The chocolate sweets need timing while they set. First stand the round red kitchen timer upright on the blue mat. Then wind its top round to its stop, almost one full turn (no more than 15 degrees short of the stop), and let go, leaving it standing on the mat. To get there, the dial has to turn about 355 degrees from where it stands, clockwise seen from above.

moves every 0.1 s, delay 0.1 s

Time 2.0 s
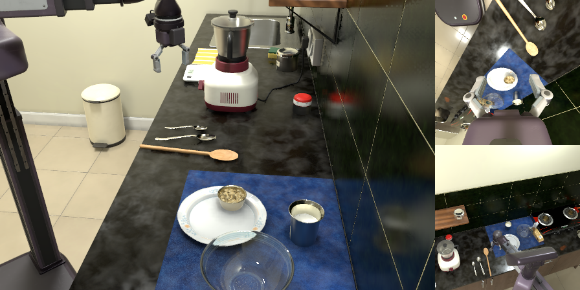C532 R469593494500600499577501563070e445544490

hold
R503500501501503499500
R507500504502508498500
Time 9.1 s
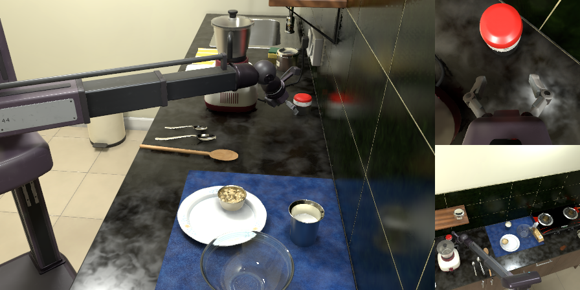C532 R556656565547581535560500420070e511617540

R507499508
R503499503
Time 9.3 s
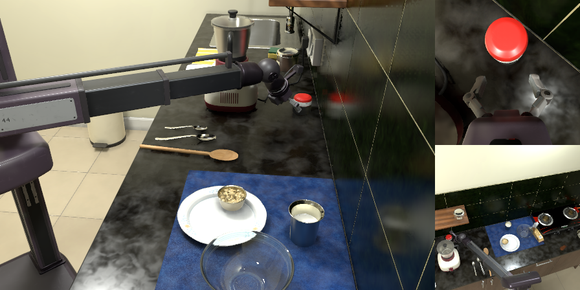C532 R559656568547580536561500421070e513617542

hold
hold
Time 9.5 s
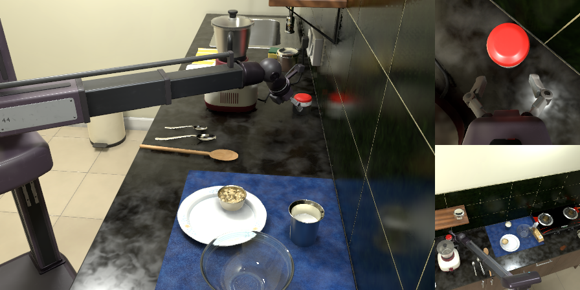C532 R559656568547580537561500421070e513617542

hold
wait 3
R503500501499500500500
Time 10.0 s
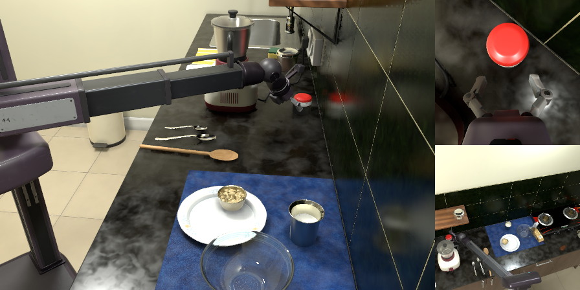C532 R559656568547580537561500421070e513617542

R508500504
R517499510
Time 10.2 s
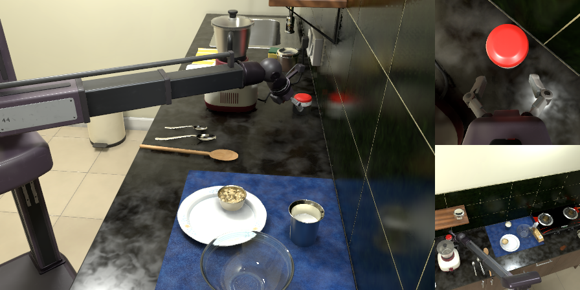C532 R560656568547580536561500421070e513617542

R523499515
R523500516
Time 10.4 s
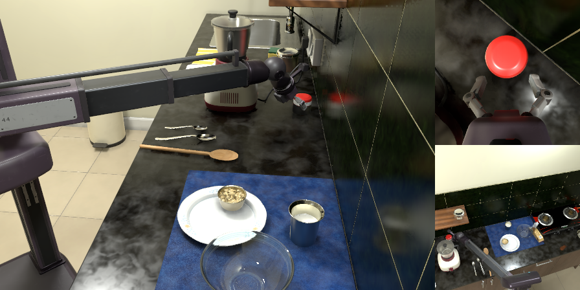C532 R566656572547581536561500421070e520616546

R518500513
R509500507500500499500
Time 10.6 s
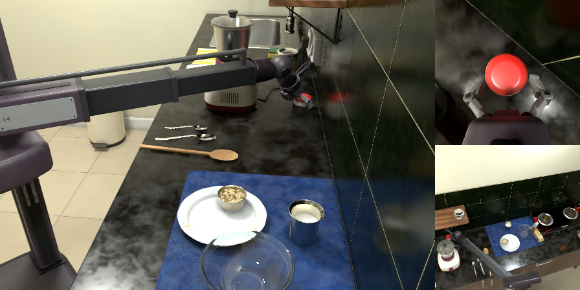C532 R569656574547581536561500421070e522616548

hold
hold
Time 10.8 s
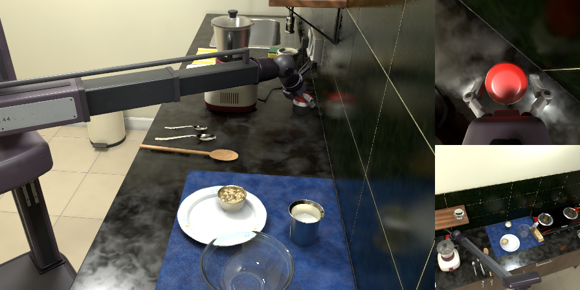C532 R570656576548580536561499421070e524617549

R500499500500500500480
hold
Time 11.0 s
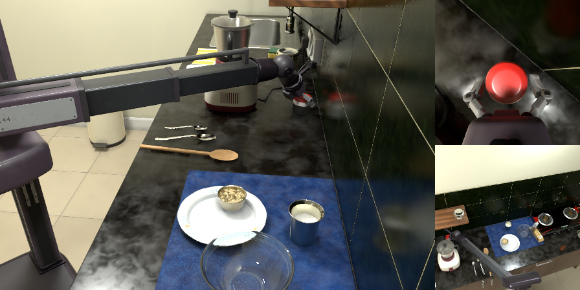C532 R570656576548580536561499421070e524617549

hold
hold
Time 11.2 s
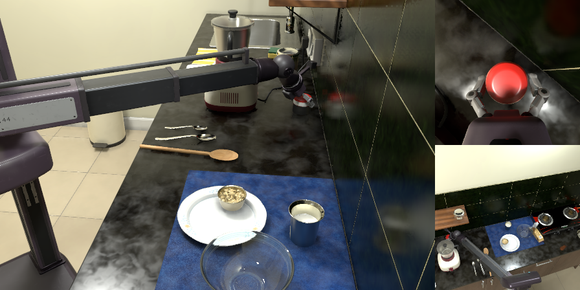C532 R570656576548580536561499421061e524617549

hold
hold
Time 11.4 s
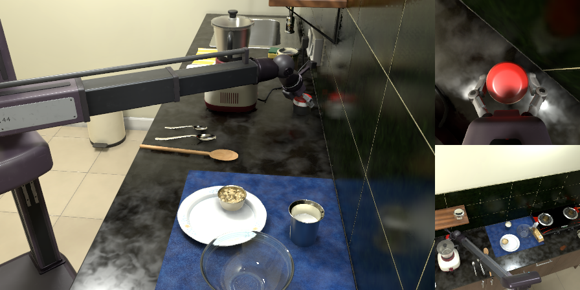C532 R570656576548580536561499421061e524617549

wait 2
R501497500
R501491500e501491500
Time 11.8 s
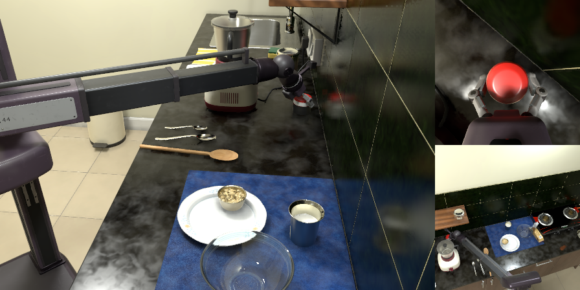C532 R570656576548580536561499421061e524617549

R500482500e500484499
R499477500e499479499
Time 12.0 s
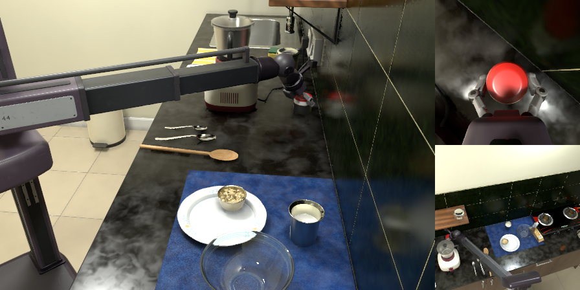C532 R571653576547580536561499421061e525613549

R499478500e499479499
R499485500e499486499
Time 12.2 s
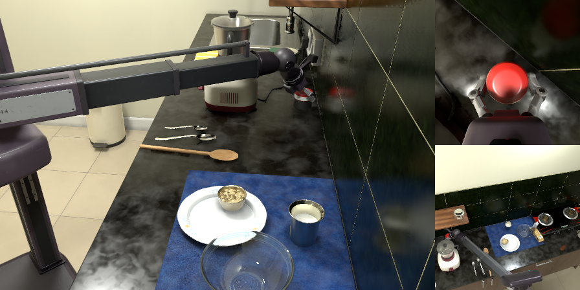C532 R571648576548580536561499421061e524608549

Re500495499
hold
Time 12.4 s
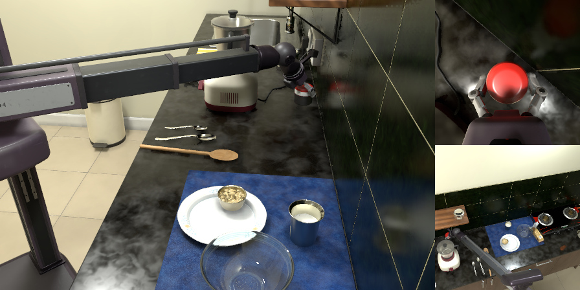C532 R570646576547580536561499421061e524606549

hold
hold
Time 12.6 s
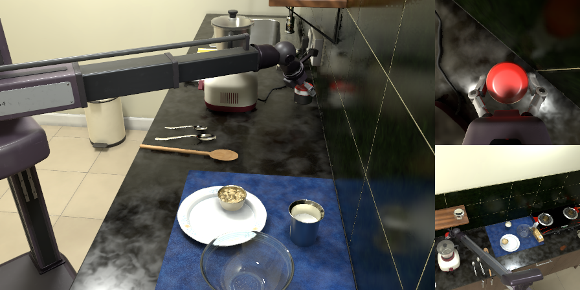C532 R570646576547580536561499421061e524607549

R499499497501500500500
R498499494
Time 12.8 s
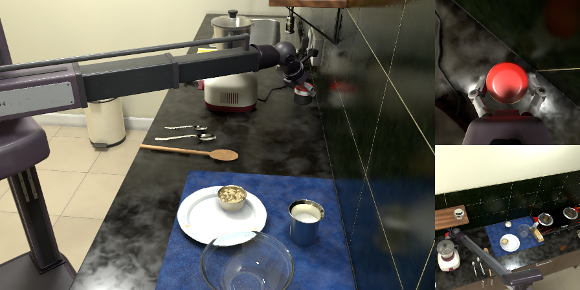C532 R570646576547580536561499421061e524607549

R496499488501501500500
R494500483500502500500
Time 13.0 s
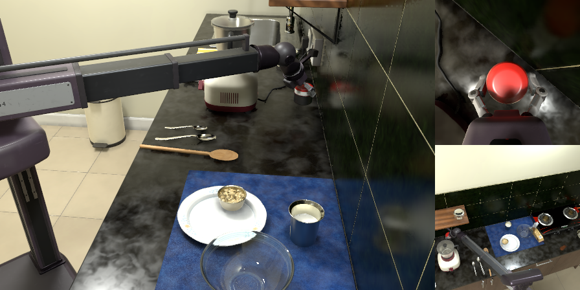C532 R570646574547580536561500421061e523607547

R492500476500503500500
R491500470500504500500
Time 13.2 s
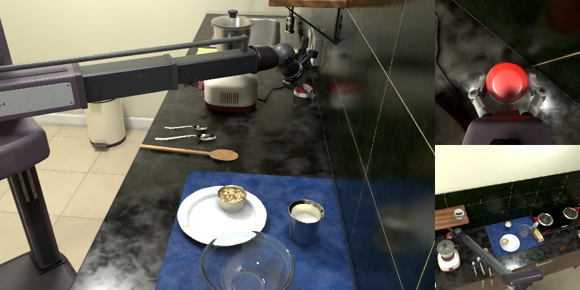C532 R568646570548580535559500419061e521607543

R488500464500504500500
R486500460500504500500
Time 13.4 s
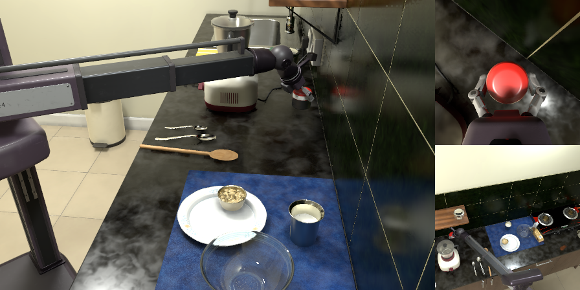C532 R567646565549580534557500418061e520607540

R485500455500505500500
R484500451500506500500
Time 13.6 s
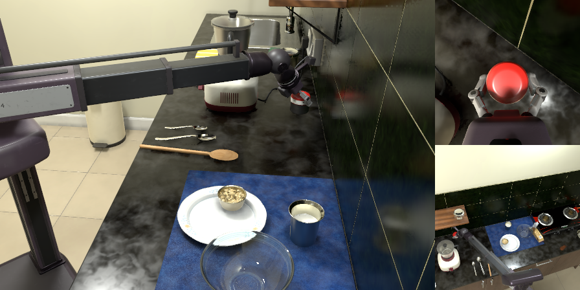C532 R563646553550580532554500416061e514607528

R483500449500507500500
R483500450500506500500
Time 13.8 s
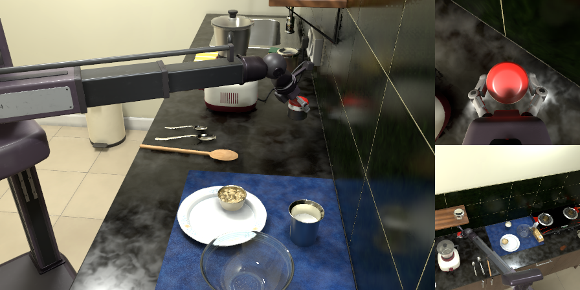C532 R560646542552580530550500413061e509607519

R483500449500506500500
R483500449499506500500
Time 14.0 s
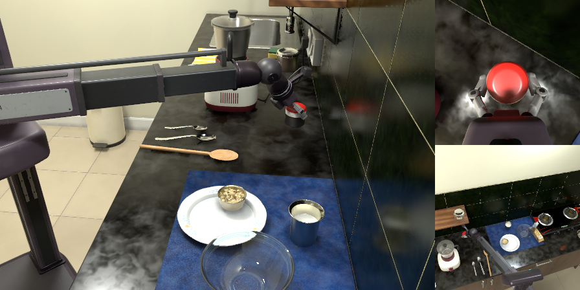C532 R557646534553580528547501412061e507607514

R483500449499506500500
R483500449500506500500
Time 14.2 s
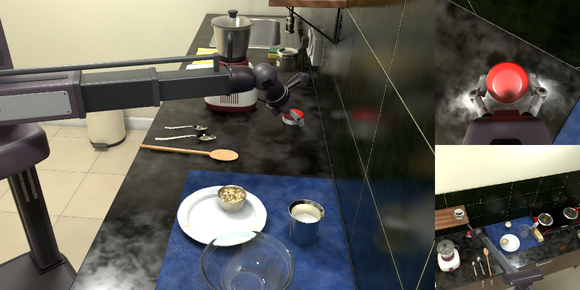C532 R552646520554580525542500409061e500607501

R483500450500506500500
R483500450500506500500
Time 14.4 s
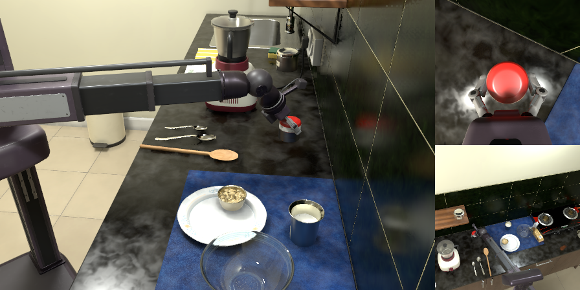C532 R548646509555580523538500407061e496607492

R483500450500506500500
R483500450499506500500
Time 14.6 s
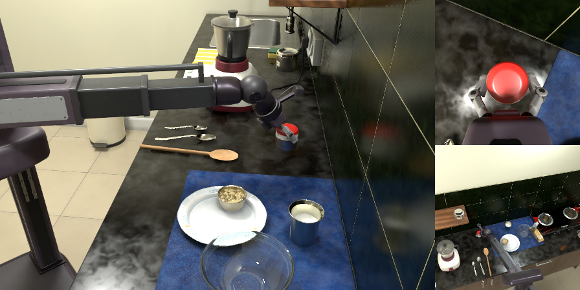C532 R546646501556580521535501406061e494607488

R484500453499506500500
R486500457500506500500
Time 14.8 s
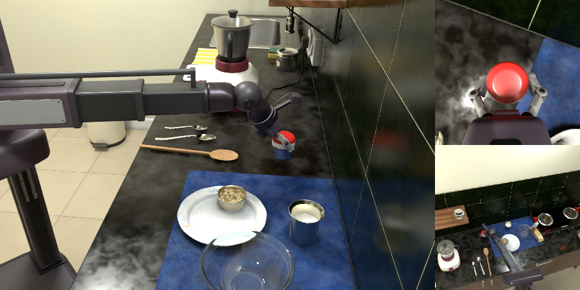C532 R541646487557580518529500404061e488607476

R488500463500505500500
R489500468500504500500
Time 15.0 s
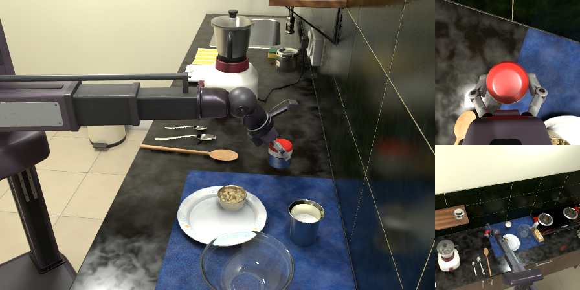C532 R538646478558580515525500403061e485607469

R491500475500503500500
R493500481500502500500
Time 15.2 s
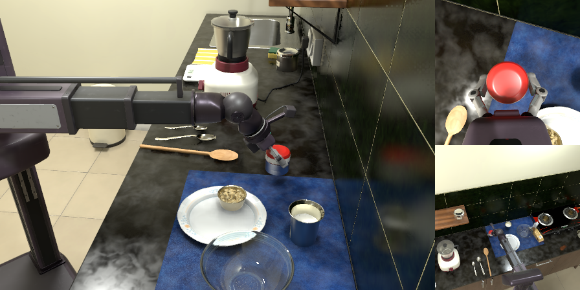C532 R536646471558580514523500403061e482607465

R496500488500502500500
R498500492
